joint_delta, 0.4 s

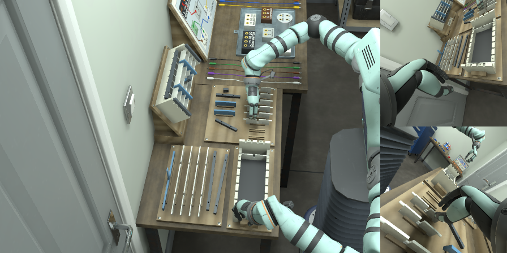R joints 60 72 -57 100 143 -63 -52, 482 -192 53, 0 20 -98, 0 98 20, 14, tips 13 26 104, 18 53 105, 4 52 105. L joints 29 92 -5 111 124 -74 10, 479 346 189, 0 0 -100, -77 64 0, 18, tips 13 -24 105, 18 -54 105, 4 -55 105. Torso joints 183. Base. Camera 462 1104 1523, 13 -63 -76, -99 -14 -6

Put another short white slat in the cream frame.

R496495498497491504497500t500500500i500500500m500500500 L500500500500500500500501t500500500i500500500m500500500 B500500500
